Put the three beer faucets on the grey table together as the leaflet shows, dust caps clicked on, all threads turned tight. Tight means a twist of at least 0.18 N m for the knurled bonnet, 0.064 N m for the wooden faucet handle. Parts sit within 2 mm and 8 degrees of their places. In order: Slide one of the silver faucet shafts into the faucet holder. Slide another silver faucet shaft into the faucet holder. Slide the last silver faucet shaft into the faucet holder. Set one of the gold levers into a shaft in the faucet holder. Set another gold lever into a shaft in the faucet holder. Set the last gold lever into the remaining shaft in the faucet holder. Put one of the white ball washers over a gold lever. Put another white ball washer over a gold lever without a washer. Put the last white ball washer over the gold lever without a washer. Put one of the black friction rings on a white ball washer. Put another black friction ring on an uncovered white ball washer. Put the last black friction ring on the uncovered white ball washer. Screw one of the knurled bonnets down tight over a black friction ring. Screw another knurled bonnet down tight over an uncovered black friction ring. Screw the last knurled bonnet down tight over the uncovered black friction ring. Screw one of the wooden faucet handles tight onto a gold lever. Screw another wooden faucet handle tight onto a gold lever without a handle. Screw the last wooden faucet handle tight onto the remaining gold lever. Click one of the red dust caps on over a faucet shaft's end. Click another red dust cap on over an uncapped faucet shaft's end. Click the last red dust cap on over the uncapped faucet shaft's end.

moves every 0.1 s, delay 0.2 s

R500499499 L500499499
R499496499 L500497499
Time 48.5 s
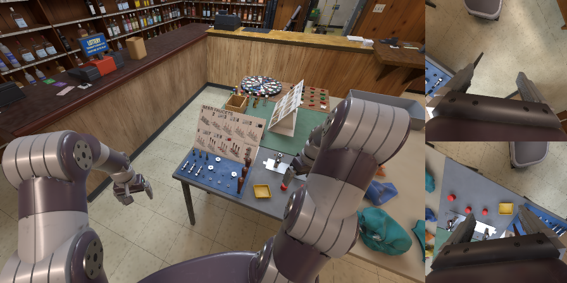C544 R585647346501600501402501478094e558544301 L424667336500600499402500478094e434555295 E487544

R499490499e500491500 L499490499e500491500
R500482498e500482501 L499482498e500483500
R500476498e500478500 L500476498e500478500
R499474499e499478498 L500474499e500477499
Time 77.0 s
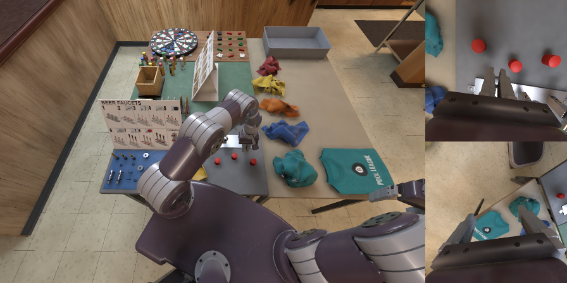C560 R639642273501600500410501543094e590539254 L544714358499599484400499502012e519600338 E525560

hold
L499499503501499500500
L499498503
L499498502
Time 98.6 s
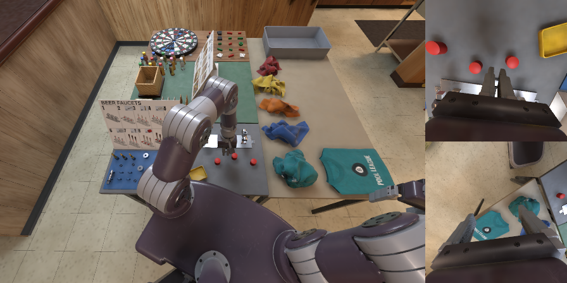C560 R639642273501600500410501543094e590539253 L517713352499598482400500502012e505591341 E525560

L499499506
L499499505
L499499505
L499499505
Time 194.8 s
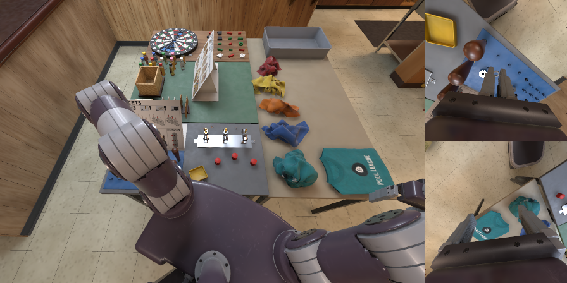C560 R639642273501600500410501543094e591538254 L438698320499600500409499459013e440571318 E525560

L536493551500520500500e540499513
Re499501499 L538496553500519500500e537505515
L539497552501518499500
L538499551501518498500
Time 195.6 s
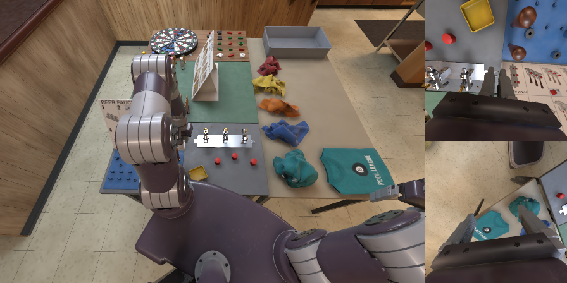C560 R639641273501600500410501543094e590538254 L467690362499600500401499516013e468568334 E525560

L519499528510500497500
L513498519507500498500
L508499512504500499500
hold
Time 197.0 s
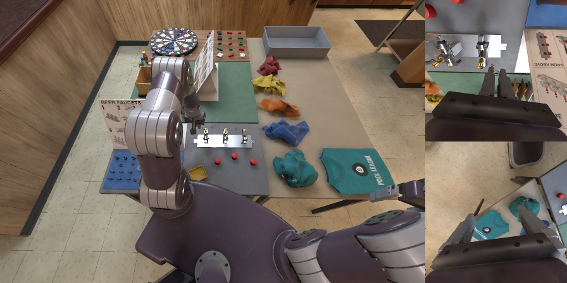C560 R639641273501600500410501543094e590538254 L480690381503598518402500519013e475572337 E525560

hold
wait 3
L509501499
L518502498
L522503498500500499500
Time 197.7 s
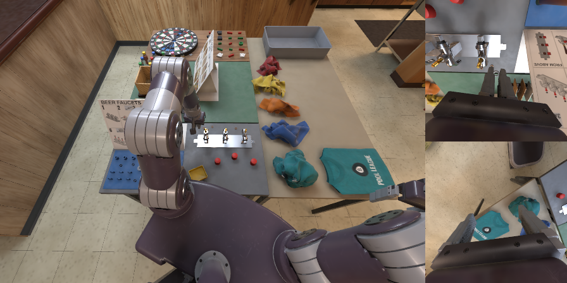C560 R639641273501600500410501543094e590538254 L480690381503598518402500519013e475572337 E525560

L522504497
L515505498
L507505499501500499500
L502503499
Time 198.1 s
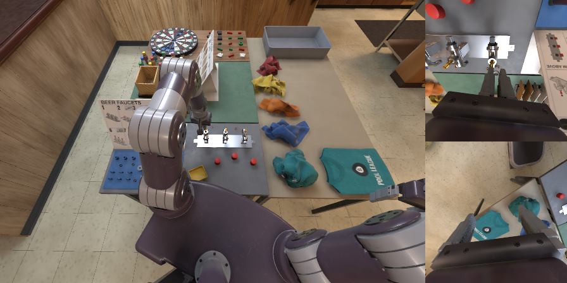C560 R639641273501600500410501543094e590538254 L489691381504598518402500519013e480574338 E525560

hold
L499500498
hold
hold
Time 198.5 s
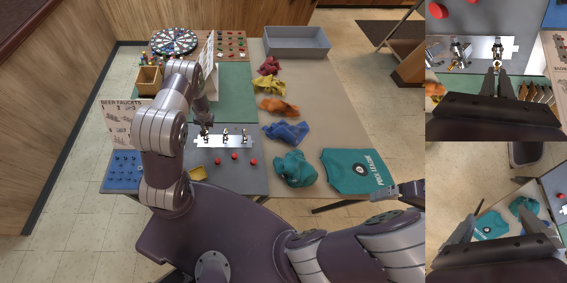C560 R639641273501600500410501543094e590538253 L491693380504598519402501519013e482575338 E525560

L499502500
L499504499500500501500
L499505499
L499504499
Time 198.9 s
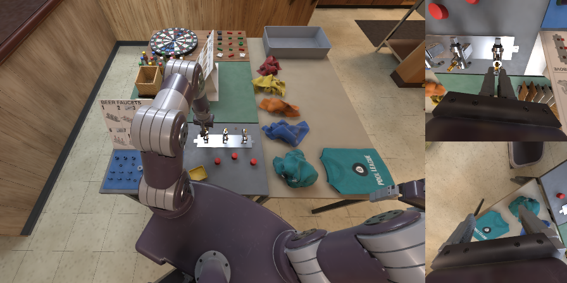C560 R639641273501600500410501543094e590538254 L491694380504598519402501519013e482575338 E525560

L499505499
L499505499
L499505499
L499504499
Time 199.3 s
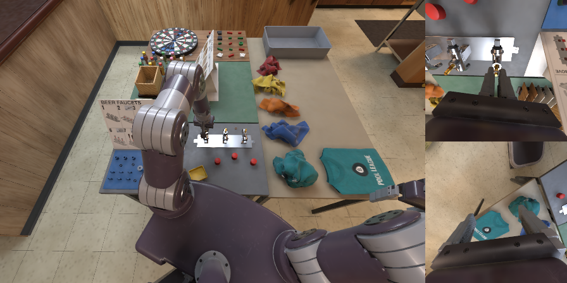C560 R639641273501600500410501543094e590538253 L491696380503598519402500519013e482577339 E525560

L500504499499500500500
L500504499497500500500
L499503500495500501500
L499503500493500501500
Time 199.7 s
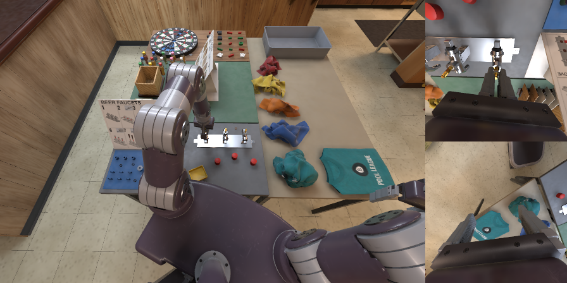C560 R639641273501600500410501543094e590538254 L491698380503598518402500519013e483579340 E525560

L499504500491500502500
L499504499489500502500
L499504499491500502500
L499505499
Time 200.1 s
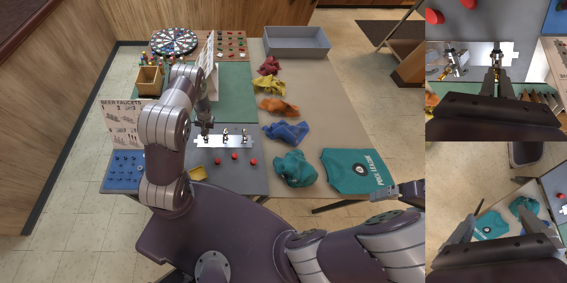C560 R639641273501600500410501543094e590538254 L491700380501600508402500519013e483582343 E525560

L500505499
hold
L499499499
hold
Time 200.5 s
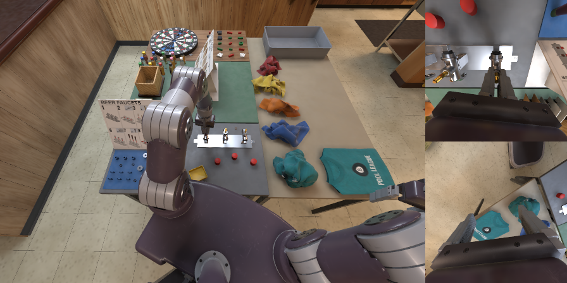C560 R639641273501600500410501543094e590538253 L491702380499600500402500519013e484585345 E525560

hold
hold
hold
hold
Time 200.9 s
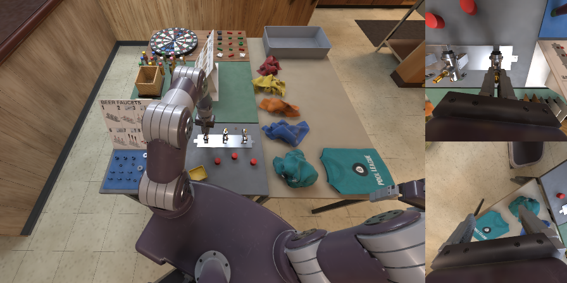C560 R639641273501600500410501543094e590538253 L491702380499600500402500519013e483585345 E525560

L500499499500500500513
hold
hold
hold
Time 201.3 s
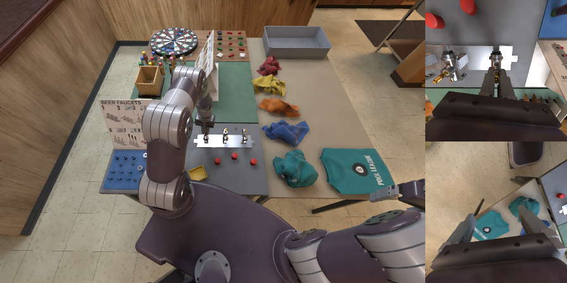C560 R639641273501600500410501543094e590538253 L491702380499600500402499519021e484585345 E525560

hold
hold
L499487496
L497475493500500499509
L491470487500498499500
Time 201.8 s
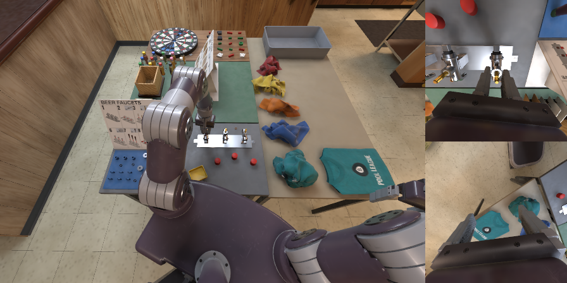C560 R639641273501600500410501543094e590538253 L491702380499600500402499519026e484585345 E525560

L482472481500495500500
L466483475500491500500
L451494470499487500500
L445500468499486500500
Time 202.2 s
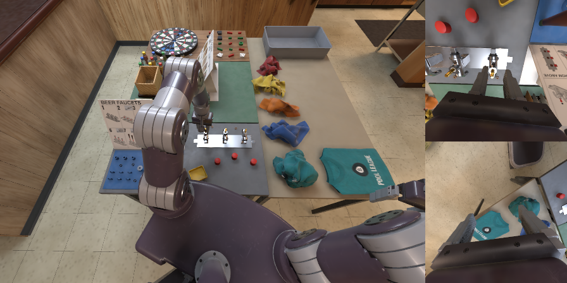C560 R639641273501600500410501543094e590538253 L487691375500600500401500516035e480574339 E525560

L444502467500485500500
L444502466500485501500
L445502466499485501500
L445503465499485501500
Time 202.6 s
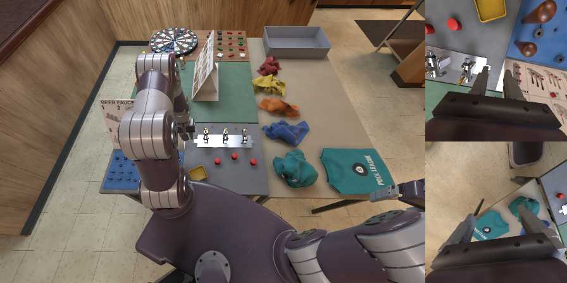C560 R639641273501600500410501543094e590538253 L465690362501600500400501495035e466568334 E525560

L444506465499485501500
L446511467499485501500
L447517467499485501500
L449523468500485501500
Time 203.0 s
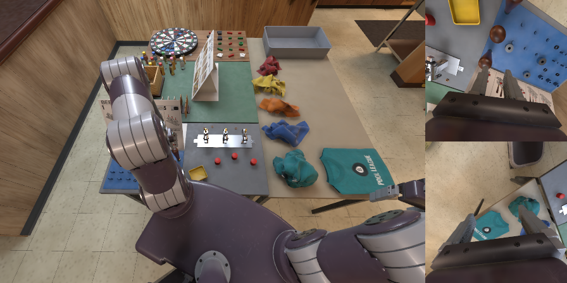C560 R639641273501600500410501543094e591538254 L442692348501600500404501473035e449568328 E525560

L450529468500485501500
L452531470499485502500
L454531470499485502500
L459528473500487501500
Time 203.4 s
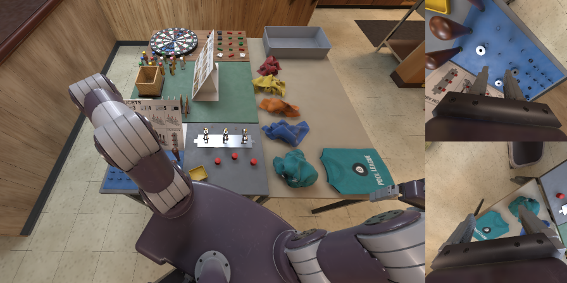C560 R639641273501600500410501543094e591538254 L420701335502600500412502453035e431576322 E525560

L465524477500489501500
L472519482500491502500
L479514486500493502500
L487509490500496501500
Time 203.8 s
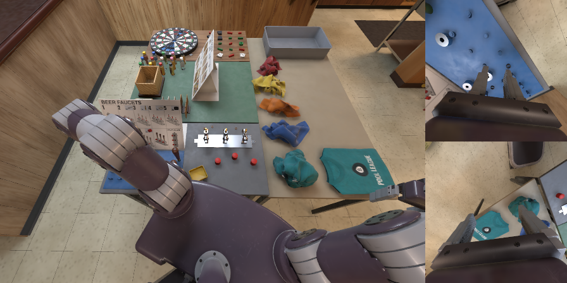C560 R639641273501600500410501543094e591538254 L403714324502600500423502437035e417589315 E525560

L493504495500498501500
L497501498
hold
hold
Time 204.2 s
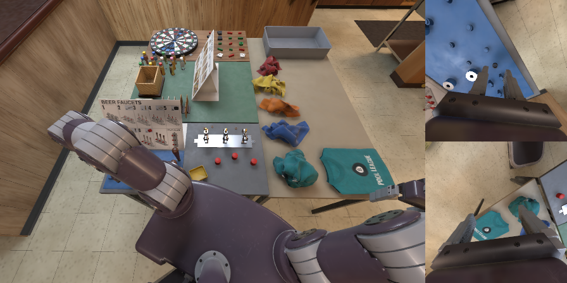C560 R639641273501600500410501543094e591538254 L397719320501600501427501431035e412594311 E525560

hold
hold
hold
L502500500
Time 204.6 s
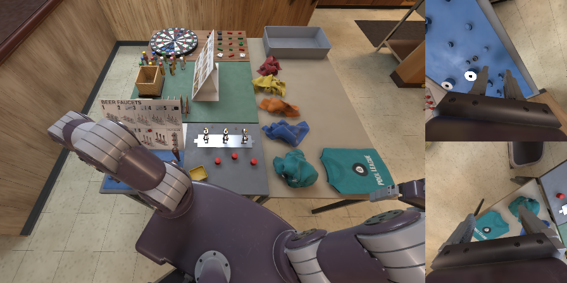C560 R639641273501600500410501543094e591538254 L396719320500600500427501431035e412594311 E525560

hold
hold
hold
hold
